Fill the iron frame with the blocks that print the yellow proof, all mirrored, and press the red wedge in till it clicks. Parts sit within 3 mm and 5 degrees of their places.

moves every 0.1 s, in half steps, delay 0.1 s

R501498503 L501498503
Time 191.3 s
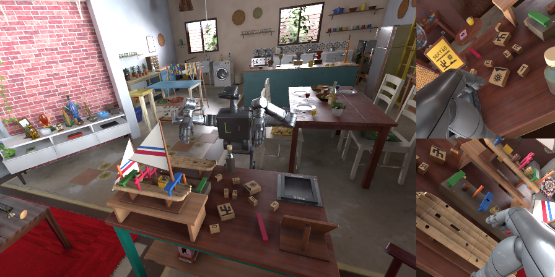C528 R458648532500600500471500404096t515488623i521606624m504606625r487607622l472604602e430641613 L557650505500600500529500596096t515512623i521394624m504394625r487393622l472396602e625643555

R501494503 L501494503
R500482504e504488501 L502482505e493500497
R502468507e505474504 L502468507e486492497
R502456507497500501500e508460507 L500456506497500501500e485482499
R502450505e511454506 L500450506e484472502
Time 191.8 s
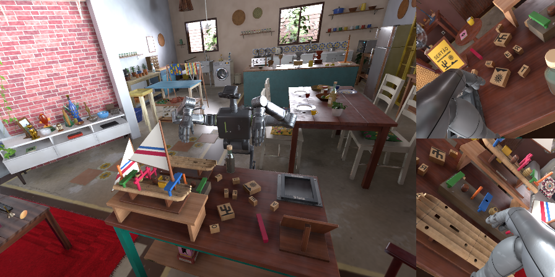C528 R458645533500600500471500404096t515488623i521606624m504606625r487607622l472604602e430638614 L557647505500600500529500596096t515512623i521394624m504394625r487393622l472396602e624643555

R501444503e513450505 L501444503e481466504
R502434501e518440505 L502436501e479456505
R501444503e513446505 L502446501e483458506
R499452502e511452506 L499452502e487460506
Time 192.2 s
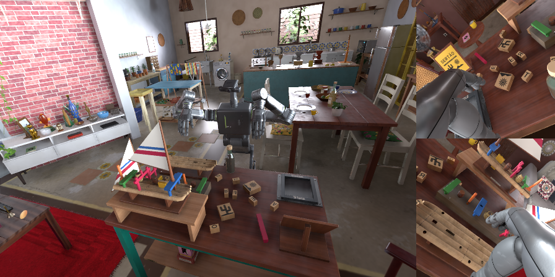C528 R458634533500600499471499404096t515488623i521606624m504606625r487607622l472604602e433628615 L557635506500600499529501596096t515512623i521394624m504394625r487393622l472396602e621636556

R500458500e509456505 L499456502e490464505
R500458500e509456505 L499456502e490464505
R501458503e507456505 L502458501e492464505
R501458503e507458505 L501460503e492464505
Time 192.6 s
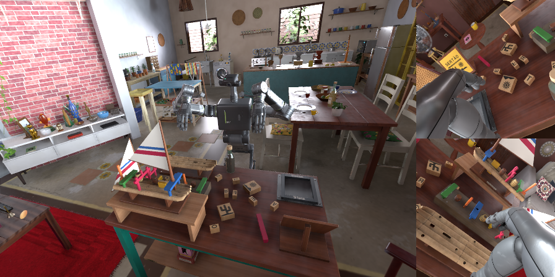C528 R458625533500600499471499404096t515488623i521606624m504606625r487607622l472604602e435618617 L557626506500600499529501596096t515512623i521394624m504394625r487393622l472396602e619628557

R499460502e507460503 L501460503e490466503
R499464502e506464502 L499464502e490470503
R500464500e504464501 L500464500500500500500e490468503
R502458501e506456500 L500458500e490464503
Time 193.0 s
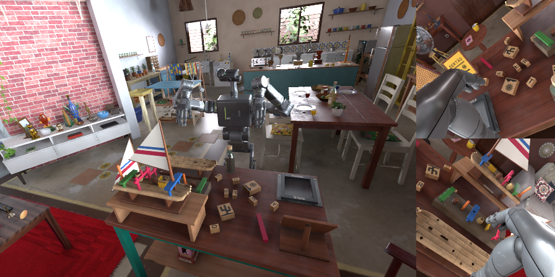C528 R458617533500600500471499404096t515488623i521606624m504606625r487607622l472604602e436610618 L557619506500600499529501596096t515512623i521394624m504394625r487393622l472396602e617621558

R502456501e506454500 L502454501e490462503
R501454503e506454500 L501456503e489464502
R499460502e504458500 L499460502e491466501
R499460502e504458500 L499460502e489468500
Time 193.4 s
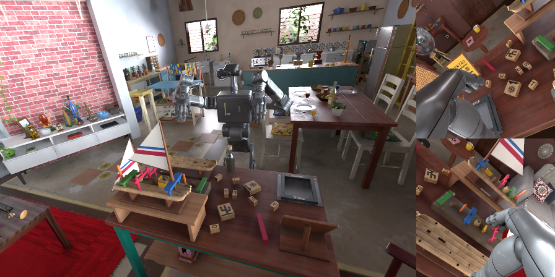C528 R458610533500600499471499404096t515488623i521606624m504606625r487607622l472604602e437602618 L557612505500600500529500596096t515512623i521394624m504394625r487393622l472396602e616614558

R499462502501500498500e504460500 L500460500e487470499
R501462503e505462498 L501462503e488472498
R501468503500500500500e501466498 L501468503e488478498
R501476503e496472499 L501478503e491486496
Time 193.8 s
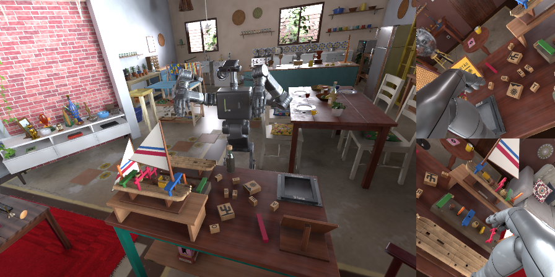C528 R458602533501600500471500404096t515488623i521606624m504606625r487607622l472604602e438594618 L557603505500600500529500596096t515512623i521394624m504394625r487393622l472396602e614608558

L501488503500500500500e491494495
Le493504497
hold
L501496503
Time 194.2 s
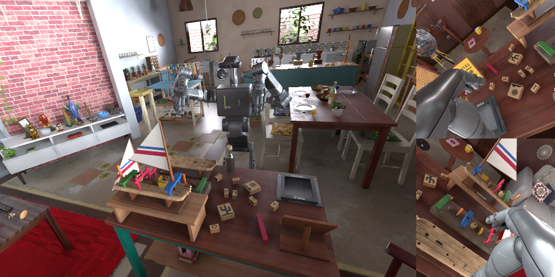C528 R458599532500600500471500404096t515488623i521606624m504606625r487607622l472604602e437590619 L557601505500600500529500596096t515512623i521394624m504394625r487393622l472396602e613607557

R503492503500500500500 L501492503500500500500
hold
hold
R502502501500500496500
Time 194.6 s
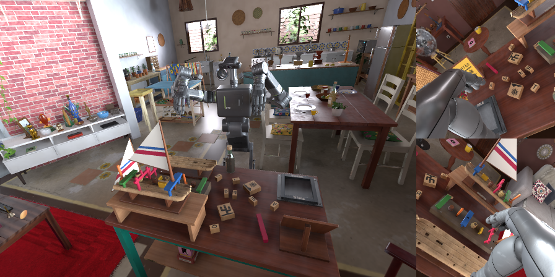C528 R458599533500600500471500404096t515488623i521606624m504606625r487607622l472604602e437590619 L557601505500600500529500596096t515512623i521394624m504394625r487393622l472396602e612607557

R504508500500500489500
R508514501500502483500
R511518500500504477500e490512503
R515524499499504468500e485518505
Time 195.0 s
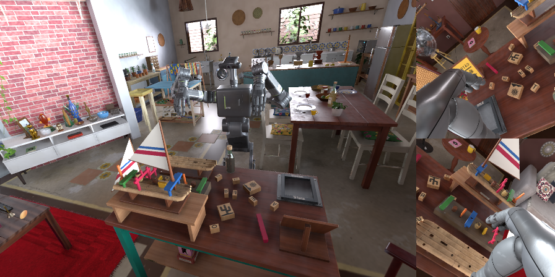C528 R459601532506600500471502404096t515488623i521606624m504606625r487607622l472604602e436592618 L557601505500600500529500596096t515512623i521394624m504394625r487393622l472396602e612607557

R518528498501506458500e482526508
R522530500502508449500e480532507
R522526500502512443500e477538510
R522524500505514436500e475544514
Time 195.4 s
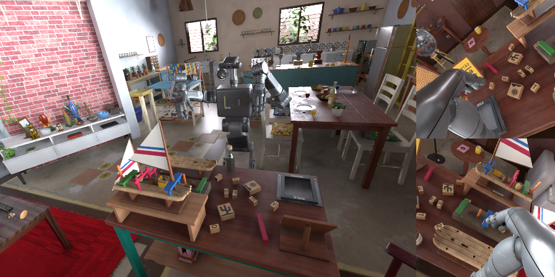C528 R463607531533595500469511406096t515488623i521606624m504606625r487607622l472604602e433597620 L557601505500600500529500596096t515512623i521394624m504394625r487393622l472396602e612607557

R519520501508518428500e474546518
R514512503510522423500e473548522
R506502502513526415500e471550525
R495494502515528409500
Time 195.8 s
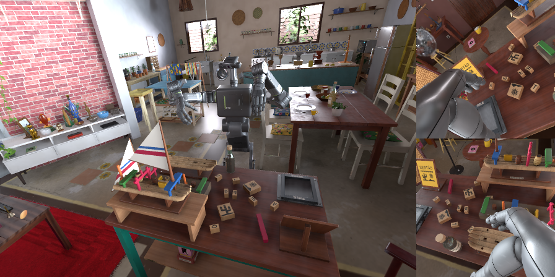C528 R469610531572569498467531411096t515488623i521606624m504606625r487607622l472604602e427605624 L557601505500600500529500596096t515512623i521394624m504394625r487393622l472396602e612607557

R478486502520532403500e472556534
R461482502524536398500e471556542
R440474501528538393500e473550549
R418474501532540388500e474550550
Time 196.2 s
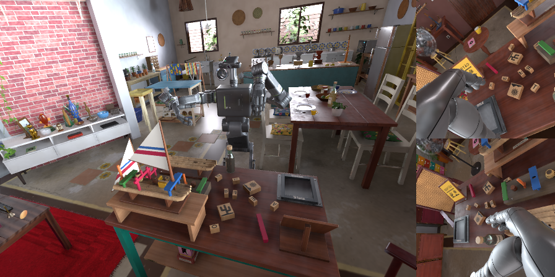C528 R466606530598512484479560423096t515488623i521606624m504606625r487607622l472604602e422616631 L557601505500600500529500596096t515512623i521394624m504394625r487393622l472396602e612607557

R392478502535540385500e477546555
R369486506537540381500e479546561
R350496511535540379500e481540561
R334512520536540377500e483538566
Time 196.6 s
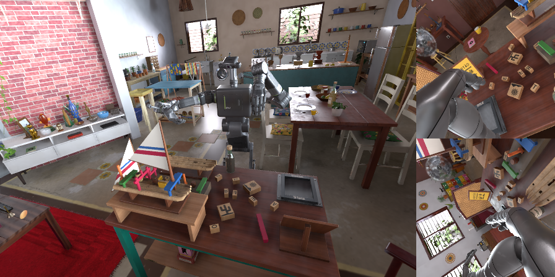C528 R444600529572449453517579441096t515488623i521606624m504606625r487607622l472604602e417625643 L557601505500600500529500596096t515512623i521394624m504394625r487393622l472396602e612607557

R320528530535538374500e486530570
R315544541533538374500e488520570
R317560552531538375500
R323574565527538373500
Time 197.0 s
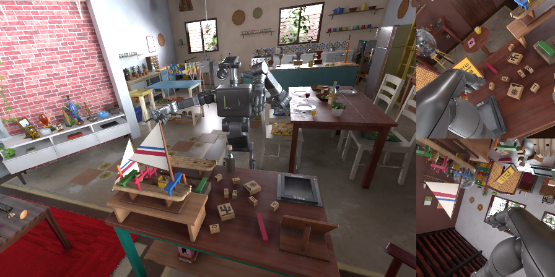C528 R406604533500431427563557447096t515488623i521606624m504606625r487607622l472604602e414631657 L557601505500600500529500596096t515512623i521394624m504394625r487393622l472396602e612607557

R333586578522538376500
R351592587516538380500
R365594596513540381500
R386596602509540386500
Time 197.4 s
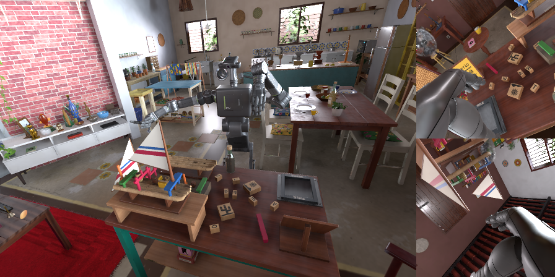C528 R369623548436473428574504433096t515488623i521606624m504606625r487607622l472604602e413632671 L557601505500600500529500596096t515512623i521394624m504394625r487393622l472396602e612607557

R406590606505540391500
R426588605501540396500
R445576601499542401500
R462568595499542408500
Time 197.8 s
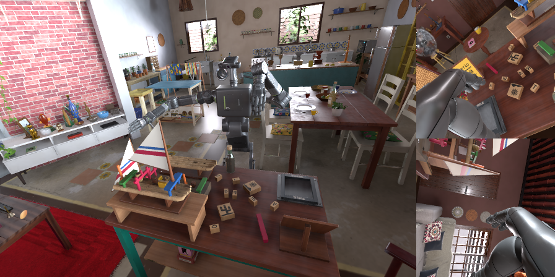C528 R350642566421527445545465418096t515488623i521606624m504606625r487607622l472604602e413627682 L557601505500600500529500596096t515512623i521394624m504394625r487393622l472396602e612607557

R477556588496540415500
R489548579496538421500
R498542574495538428500
R506532564495536434500
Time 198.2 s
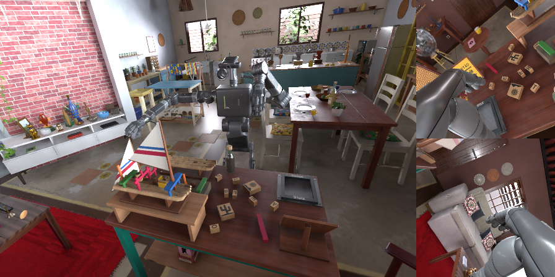C528 R343659587443575466486451414096t515488623i521606624m504606625r487607622l472604602e414620689 L557601505500600500529500596096t515512623i521394624m504394625r487393622l472396602e612607557

R511526556495534440500e507466515 Le498498499
R515516546494530448500e505466510
R517512539496526456500e505468508
R518508531498522461500e504478506
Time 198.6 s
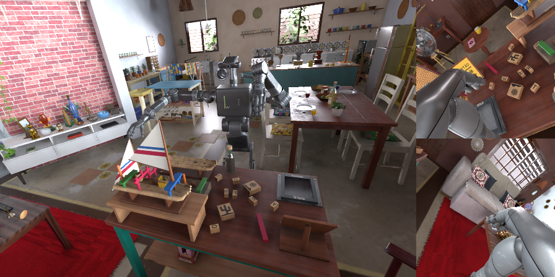C528 R345666599472592473448462424096t515488623i521606624m504606625r487607622l472604602e415613693 L557601505500600500529500596096t515512623i521394624m504394625r487393622l472396602e612607557

R517504523498520467500
R514500520497516473500
R511500515499512480500
R509498510501508487500
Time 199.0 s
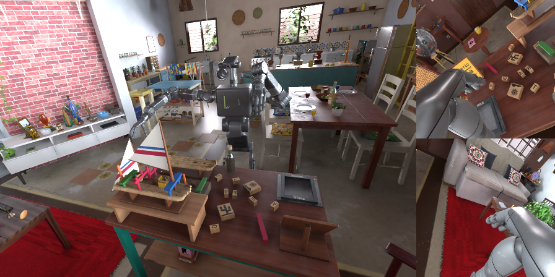C528 R349668604491596473430475433096t515488623i521606624m504606625r487607622l472604602e416610694 L557601505500600500529500596096t515512623i521394624m504394625r487393622l472396602e612607557

R507498505500504494500
hold
hold
hold
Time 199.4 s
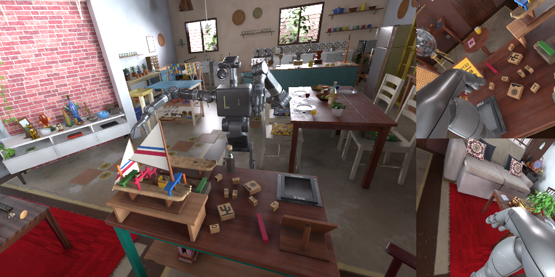C528 R350668605496596474426479436096t515488623i521606624m504606625r487607622l472604602e416609694 L557601505500600500529500596096t515512623i521394624m504394625r487393622l472396602e612607557

hold
R504496501
R506494502
hold
R506494502
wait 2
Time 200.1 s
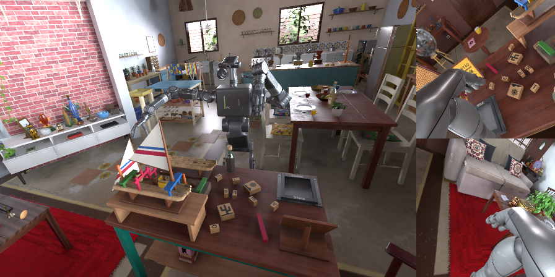C528 R350668605496596473426479436096t515488623i521606624m504606625r487607622l472604602e416608694 L557601505500600500529500596096t515512623i521394624m504394625r487393622l472396602e612607557

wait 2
B500497503
B499492507
L501498503 B498485513
B497480517
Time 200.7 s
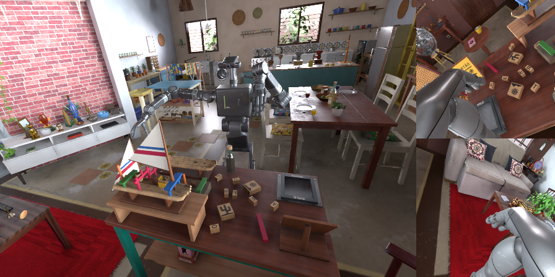C528 R350667604496596474427479435096t515488623i521606624m504606625r487607622l472604602e415608694 L557601505500600500528500596096t515512623i521394624m504394625r487393622l472396602e612607558

B497475522
B497470526
B496465530
B496461534
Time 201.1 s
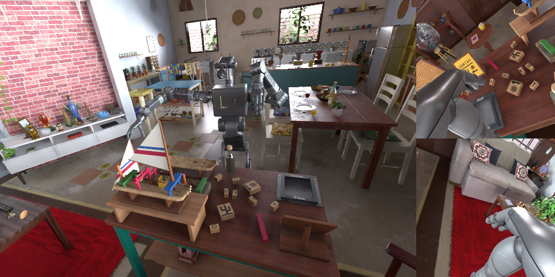C528 R344667596498596473431479431096t515488623i521606624m504606625r487607622l472604602e404608690 L557601511500600500522500597096t515512623i521394624m504394625r487393622l472396602e608607566

B495456538
B495452541
B495448544
R499498502 B495445548
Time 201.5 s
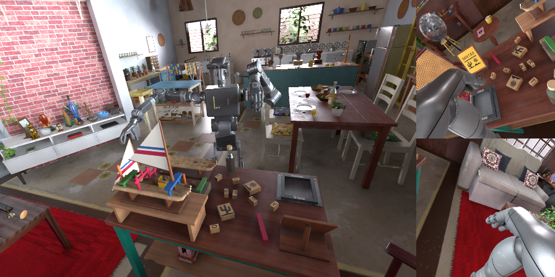C528 R335667582501596473439479424096t515488623i521606624m504606625r487607622l472604602e385608681 L556601519500600500512500599096t515512623i521394624m504394625r487393622l472396602e601607580

B495442551
B495440553
B495438553
B494436555
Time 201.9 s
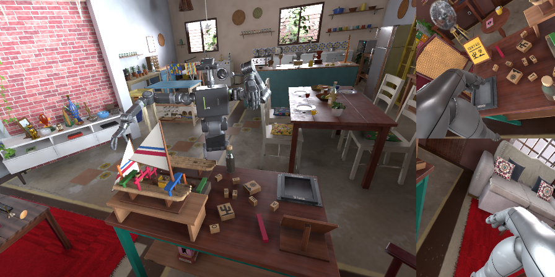C528 R326667561505596474450479416096t515488623i521606624m504606625r487607622l472604602e361608666 L553601530500600500498500600096t515512623i521394624m504394625r487393622l472396602e590607596

B494435556
B494434557
B495434557
B495434557
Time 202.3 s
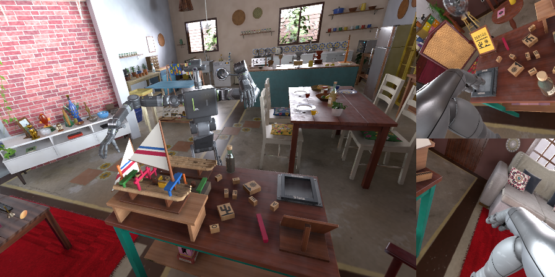C528 R318667536509596475464479409096t515488623i521606624m504606625r487607622l472604602e337608645 L548601541500600500482500598096t515512623i521394624m504394625r487393622l472396602e573607613

B495435556
B494437555
B494439553
B495440552
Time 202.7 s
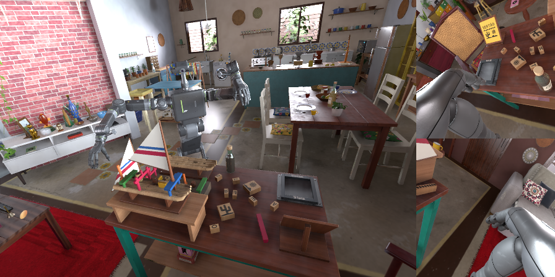C528 R315668509513596477479479404096t515488623i521606624m504606625r487607622l472604602e316608620 L541601551500600500466500594096t515512623i521394624m504394625r487393622l472396602e555607627

B495443549
B495446547
B495450544
B496453541
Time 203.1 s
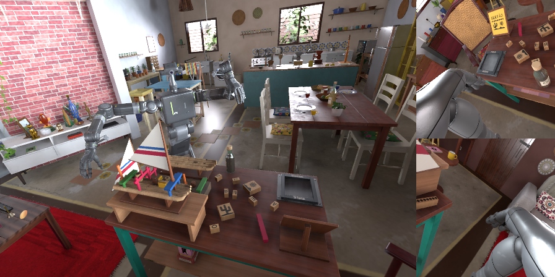C528 R316668486516596479493479402096t515488623i521606624m504606625r487607622l472604602e301608596 L533601560500600500453500588096t515512623i521394624m504394625r487393622l472396602e537607636

B496457537
B496461533
B496467529
B496472525
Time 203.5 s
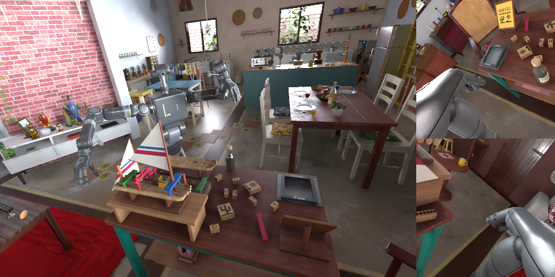C528 R319667470518596480503479402096t515488623i521606624m504606625r487607622l472604602e292608576 L528601565500600500445500583096t515512623i521394624m504394625r487393622l472396602e522607642

B497477520
B498482516
B499487511
B499493506
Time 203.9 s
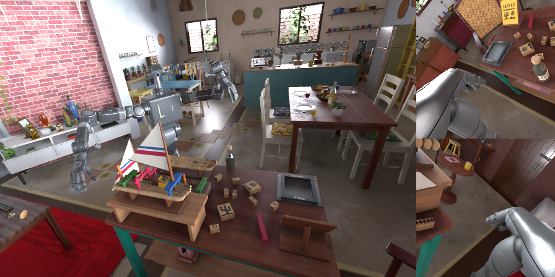C528 R322667459519596482510479403096t515488623i521606624m504606625r487607622l472604602e288608564 L524601569500600500439500579096t515512623i521394624m504394625r487393622l472396602e514607644

hold
hold
hold
hold
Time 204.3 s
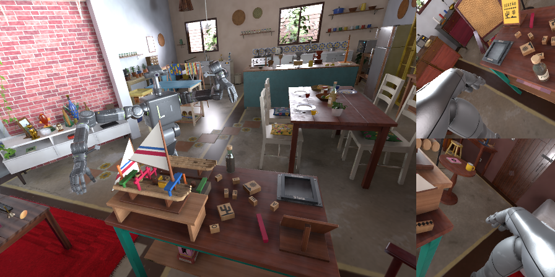C528 R323667457520596482511479403096t515488623i521606624m504606625r487607622l472604602e288608562 L523601569500600500438500578096t515512623i521394624m504394625r487393622l472396602e512607645

hold
hold
hold
hold
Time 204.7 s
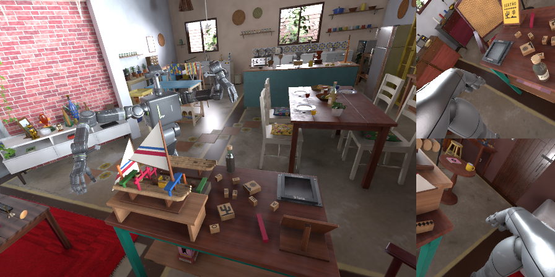C528 R323668457520596482511479403096t515488623i521606624m504606625r487607622l472604602e288608562 L523601569500600500438500578096t515512623i521394624m504394625r487393622l472396602e512607644

hold
hold
Ri499500500m500495500r500499500
Ri497500500m500471496r500482501l500495503
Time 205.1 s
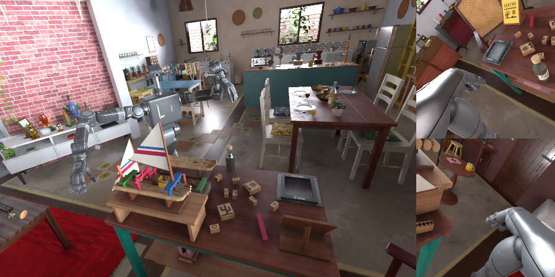C528 R323667457520596482511479403096t515488623i521606624m504606625r487607622l472604602e288608562 L523601569500600500438500578096t515512623i521394624m504394625r487393622l472396602e512607644

Ri495500500m501446477r501452490l503467506
Ri495500500m502446460r502437461l507440489
Rm502467455r502455449l507442460
Rm501489470r502480459l502469454
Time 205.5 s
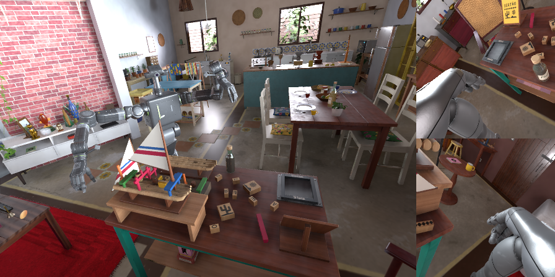C528 R323668457520596482511479403077t515488623i517605624m505555605r488559611l476571608e288608562 L523601569500600500438500578096t515512623i521394624m504394625r487393622l472396602e512607644

Rr501497482l501494468
Rl501500491
Rr500501495l501500496
R501498503t500504501i500491502r500501496
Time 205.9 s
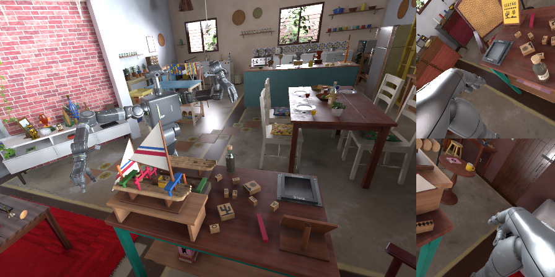C528 R323667457520596482511479403072t515488623i515605624m506544575r490539570l478539562e288608562 L523601569500600500438500578096t515512623i521394624m504394625r487393622l472396602e512607644

R501502503500496500500t500509502i500485502
R503508503500490500500t500511501i500484501
R507516505500482500500t500513500i500488500
R511524504500472500500t500511500i500489500
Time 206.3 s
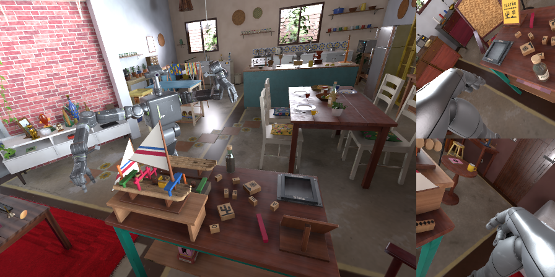C528 R323668457520596482514479403057t515496625i515591626m506544575r490540567l479539560e288609562 L523601569500600500438500578096t515512623i521394624m504394625r487393622l472396602e512607644

R519532507501464498500t500511500i500488500
R524536509501458498500t500512500i500488500
R530536511500454500500t500511500i500489500
R534536511498452499500t500510500i500495500
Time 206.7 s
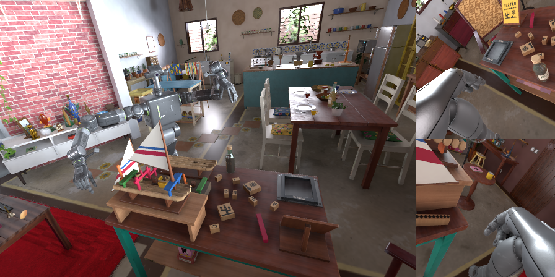C528 R326674458524596487531480407039t515508625i515579626m506544575r490540567l479539560e289616559 L523601569500600500438500578096t515512623i521394624m504394625r487393622l472396602e512607644

R538534512495454496500t500509500i500496500
R542536514492456493500t500503500i500494499m500500499r500500499
R543536516488460491500t500499500i500499500
R549536517487462489500t500503500i500499500
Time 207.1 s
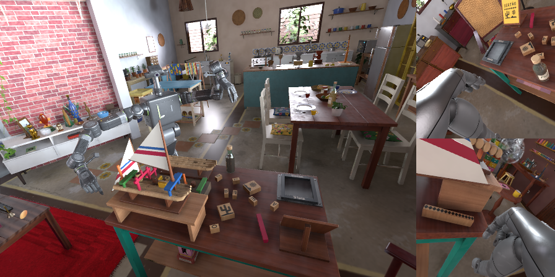C528 R334682460530595494561476424022t515520625i515571625m506544574r490540566l479539560e294626554 L523601569500600500438500578096t515512623i521394624m504394625r487393622l472396602e512607644

R555532512485464484500t501510498i501492498r500500499l500500499
R563530509486468480500t500501500i499500500r499500500e544570480
R568528502484476479500t499501500m500500501r500500501l501500500e547574484
R568524496486486480500t499498501i499505501r500500501l500500501e548570486
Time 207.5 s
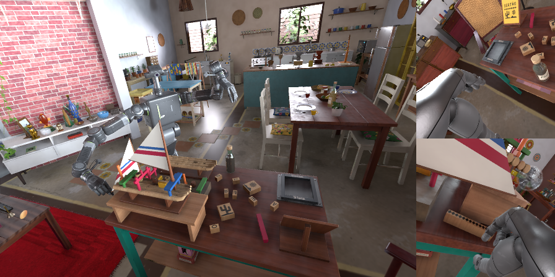C528 R343689462539592494573465442015t516525624i516566625m506544574r490540565l479539559e300637550 L523601569500600500438500578096t515512623i521394624m504394625r487393622l472396602e512607645

R562518489491492484500e551554485
R550508487495498490500e544536485
R534502489
R520498493498500499500
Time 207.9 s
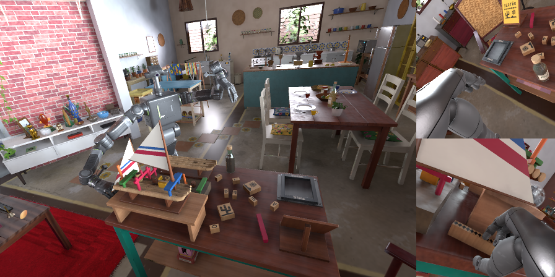C528 R358693460551585491573451452018t515523625i515570625m506544575r490540566l478539560e309648547 L523601569500600500438500578096t515512623i521394624m504394625r487393622l472396602e512607645

hold
hold
hold
hold
R509498499
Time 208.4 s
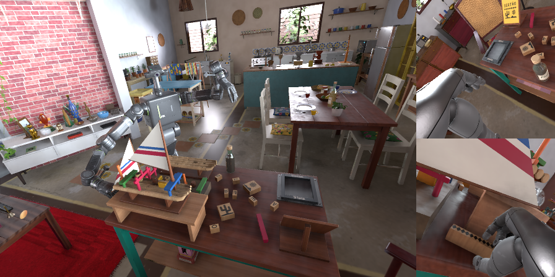C528 R360694458552585491573451452018t515524625i515570625m506544575r490540566l478539560e312649546 L523601569500600500438500578096t515512623i521394624m504394625r487393622l472396602e512607645

R515500495501500503500
R522504493502500505500
R521504491505502508500
R518506492510502514500
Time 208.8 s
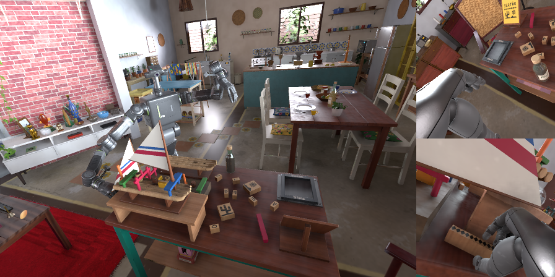C528 R362694457550586492573452452018t515524625i515570625m506544575r490540566l478539560e315649545 L523601569500600500438500578096t515512623i521394624m504394625r487393622l472396602e512607645

R515508493511500517500
R510508495511500517500
R507506498510500514500
R504502501505500510500
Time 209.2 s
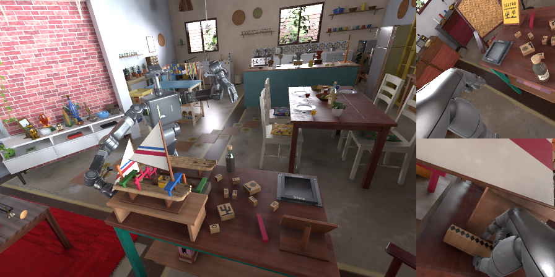C528 R365697455542591498577463448018t515524625i515570625m506544575r490540566l478539560e320647541 L523601569500600500438500578096t515512623i521394624m504394625r487393622l472396602e512607645

hold
hold
hold
hold
